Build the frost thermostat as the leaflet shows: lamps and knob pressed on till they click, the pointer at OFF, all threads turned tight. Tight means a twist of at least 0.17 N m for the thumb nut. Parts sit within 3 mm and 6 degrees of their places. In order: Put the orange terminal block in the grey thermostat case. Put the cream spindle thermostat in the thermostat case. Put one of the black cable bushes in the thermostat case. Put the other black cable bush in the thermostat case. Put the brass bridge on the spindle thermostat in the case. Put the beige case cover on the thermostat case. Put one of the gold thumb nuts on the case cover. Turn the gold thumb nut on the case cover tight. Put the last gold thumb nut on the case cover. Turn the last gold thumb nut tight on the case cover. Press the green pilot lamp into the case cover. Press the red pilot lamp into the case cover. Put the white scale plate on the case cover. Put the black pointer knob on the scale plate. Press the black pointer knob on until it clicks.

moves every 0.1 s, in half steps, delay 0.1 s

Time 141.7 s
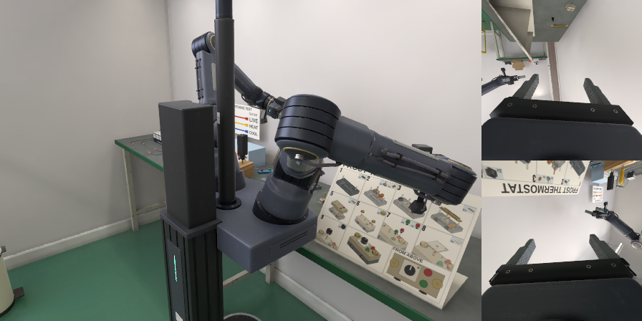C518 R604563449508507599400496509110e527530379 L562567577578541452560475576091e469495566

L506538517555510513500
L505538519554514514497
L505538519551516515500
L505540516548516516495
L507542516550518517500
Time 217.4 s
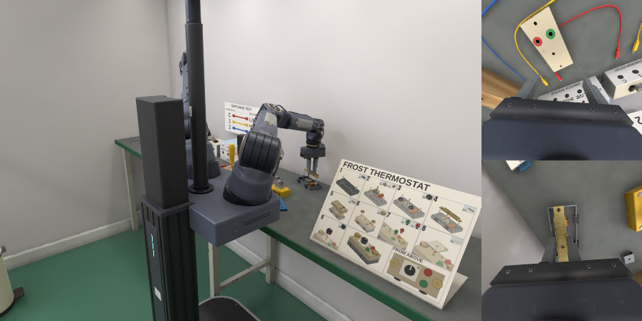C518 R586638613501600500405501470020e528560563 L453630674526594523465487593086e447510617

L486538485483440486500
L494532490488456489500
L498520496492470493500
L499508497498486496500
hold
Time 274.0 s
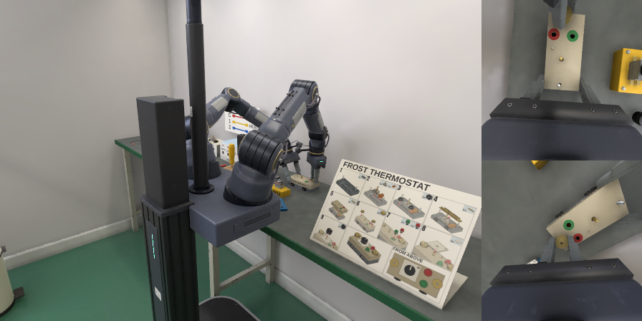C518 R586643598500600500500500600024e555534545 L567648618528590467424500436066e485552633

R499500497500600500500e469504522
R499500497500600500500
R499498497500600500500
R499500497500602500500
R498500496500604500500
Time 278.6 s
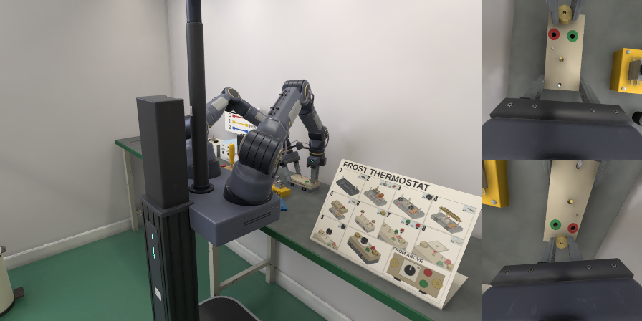C518 R586643598500600500569500572023e550535549 L567648618528590467424500436066e485552633

R499498497500602500500e466510520
R498498496500600500500
R497498498498602499500
R498498499500600500500
R498498499500602500500
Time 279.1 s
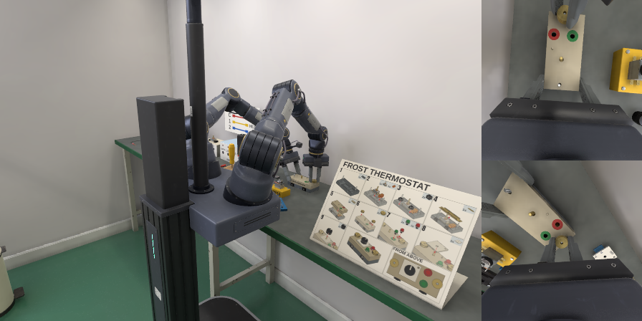C518 R586643597500600500599500484023e542537553 L567648618528590466423500436066e485552633

R498498499500604500500
R498498499500600500500e475518516
R498498499500600500510
R498498499500584500508
R498498499500560500500
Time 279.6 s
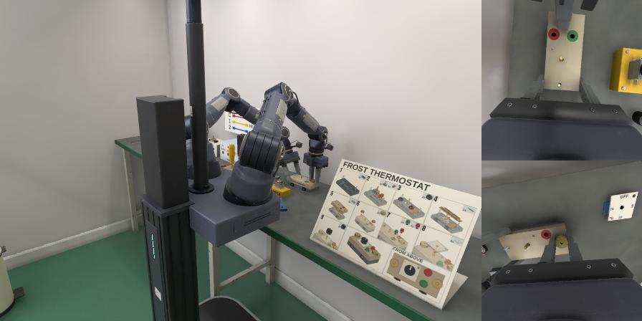C518 R586643598500600500547500412023e535540557 L567648618528590466423500436066e485552633

R498498499501534498500
hold
hold
hold
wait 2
R499498497500476500500
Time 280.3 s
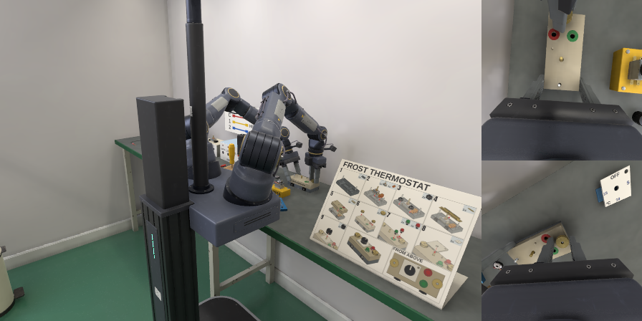C518 R586643598501600500534500406031e534541557 L567648618528590466423500436066e485552633

R499498497500450500500e514498496
R499498497500426500500
R501498498500408500500e522492490
R501498498500400500500
R500498496500400500500
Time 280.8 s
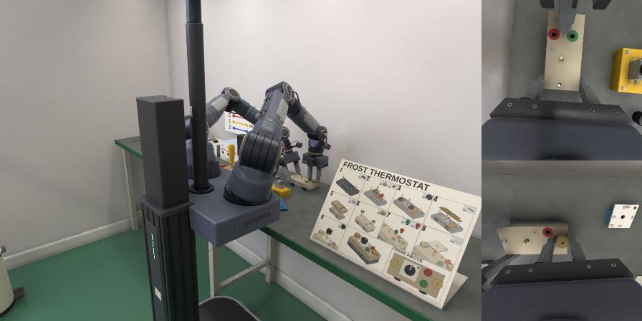C518 R586643598500600500583500444031e539538555 L567648618528590466423500436066e485552633

R500498496500398500500e526492487
R499498497500398500500
R498498499500398500500
R501498498500400500500
R501498498500400500500e526498487
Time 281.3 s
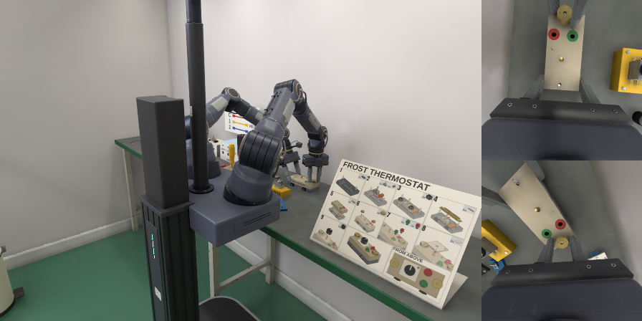C518 R586643598500600500593500537031e547535550 L567648618528590466423500436066e485552633

R501498498500398500500
R499500497500400500500
R499498497502398501493
R499498497502398501500e527502485
R499498497500400500500
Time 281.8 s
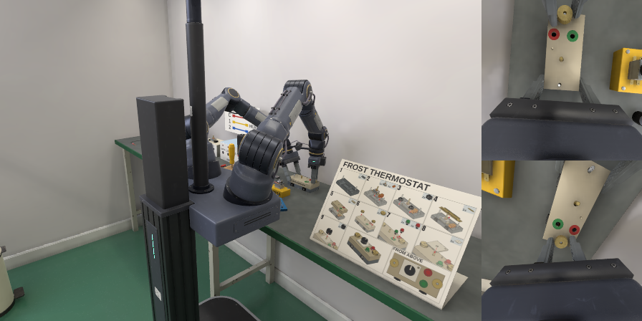C518 R586643598500600500523500597031e554534546 L567648618528590466423500436066e485552633

R498498499501416498500
R501498498501442498493
R500498500500488500500
R498498499500536500493
R499498497500572500500
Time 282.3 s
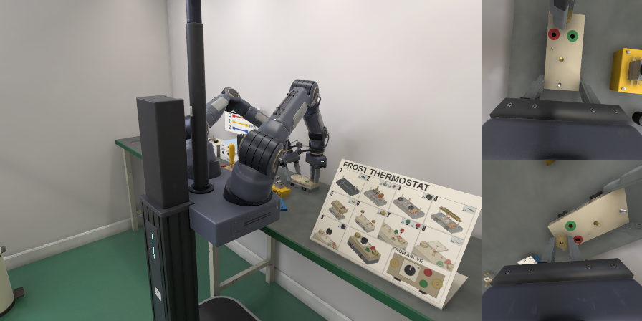C518 R586643598500600500477500597022e556534545 L567648618528590467424500435066e485552633

R499498497500590500500
R499498497500598500500e471504518
R498498496500600500500
R498498496500600500500
R497498498500594500500
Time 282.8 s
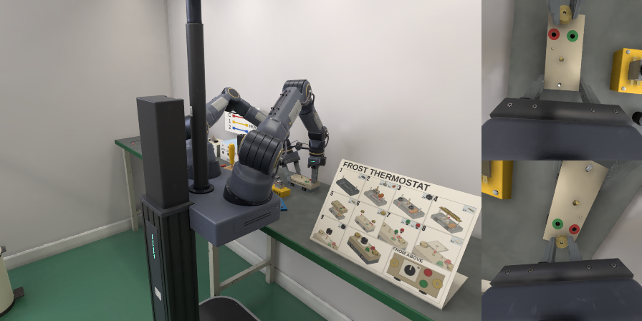C518 R586643598500600500560500580022e549535549 L567648618528590466423500436066e485552633

R498498499500578500500e478510515
R498498499500560500500
R498498499500534500500
hold
hold
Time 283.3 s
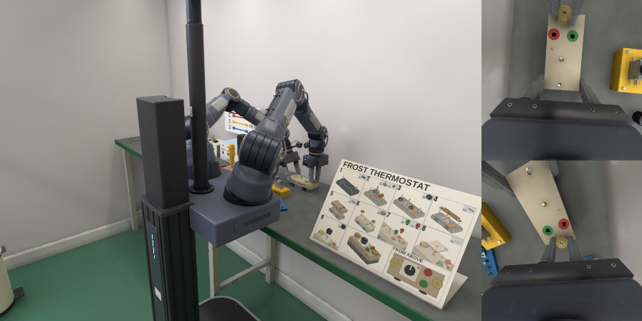C518 R586643598500600500593500537022e545536551 L567648618528590466423500436066e485552633

R498498499502516501500
R498498499502536501500
R498498499500556500500
R498498499500570500500e480512514
R498498499500576500500
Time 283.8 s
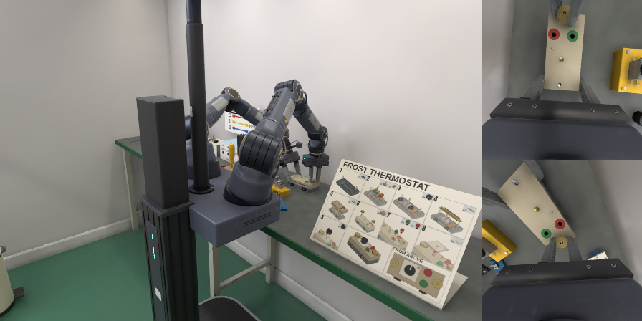C518 R586643598500600500600500505022e542537553 L567648618528590466423500436066e485552633

R498498499500576500500
R498498499502566501500
R498498499502548501500
R498498499500526500500
R498498499500510500500
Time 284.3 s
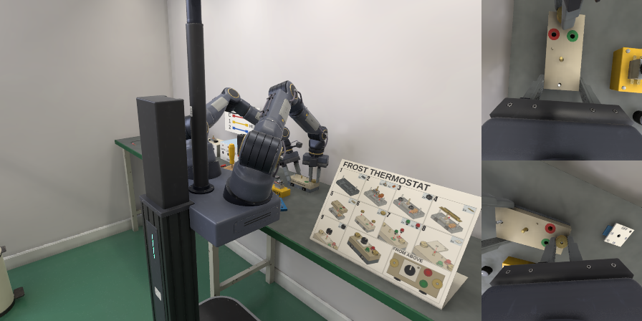C518 R586643598500600500587500451022e539538554 L567648618528590466423500436066e485552633

hold
hold
R498498499501522498500
R498498499501542498500e488510509
R498498499502562501500
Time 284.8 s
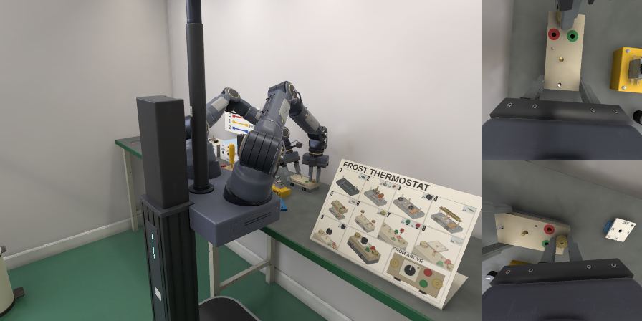C518 R586643598500600500581499441022e538538555 L567648618528590466423500437066e485552633

R498498499502574501504
R498498499500570500504
R497498498500554500500e485514510
R497498498502530501500
hold
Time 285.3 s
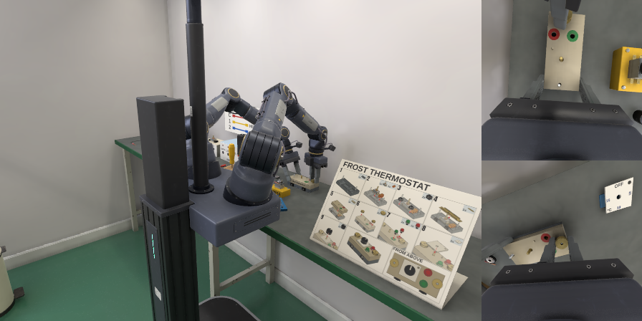C518 R586643598501600500539500408024e534541557 L567648618528590466423500437066e485552633

hold
R498498499
hold
hold
R498498499500498500510
R498498499500498500508
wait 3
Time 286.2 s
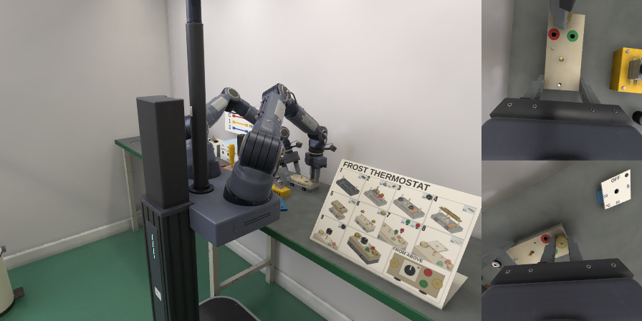C518 R586643598501600500537500407032e534541557 L567648618528590466423500436066e485552633

hold
R500500496500488500500
R500500496500466500500
R500498496500438500500
R499498497500416500500
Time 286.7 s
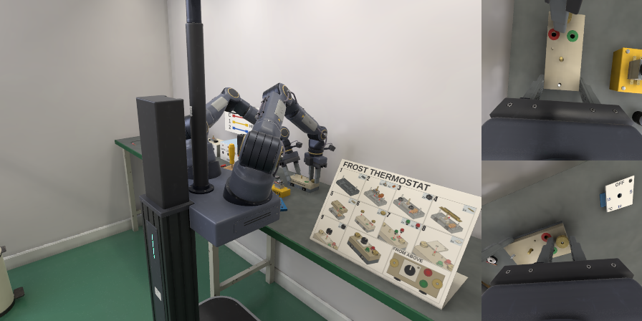C518 R586643598500600500553500415031e536539556 L567648618528590466423500436066e485552633

R499498497500404500500e522492490
R500498496500402500500
R499498497500398500500
R501498498500400500500
R501498498500398500500e525496489
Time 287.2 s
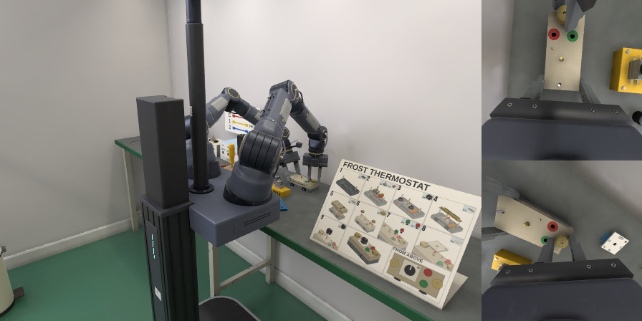C518 R586643598500600500600500492031e543536552 L567648618528590466423500436066e485552633

R499498497500400500500
R499498497500400500500
R502498497500398500500
R501500498500398500500
R499500497500400500500e524502486
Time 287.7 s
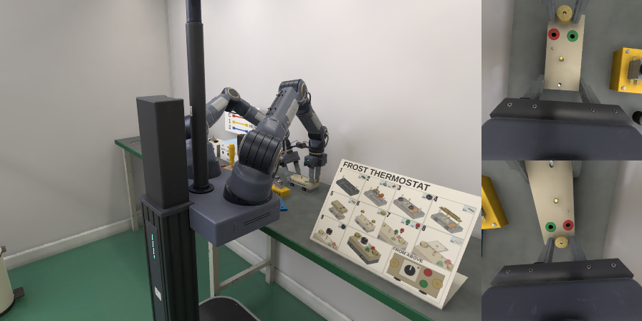C518 R586643598500600500564500577031e551535548 L567648618528590466423500436066e485552633

R499498497502400501493
R498498499502400501500
R501498498501412498500
R499498497501430498500
R499498497500466500493
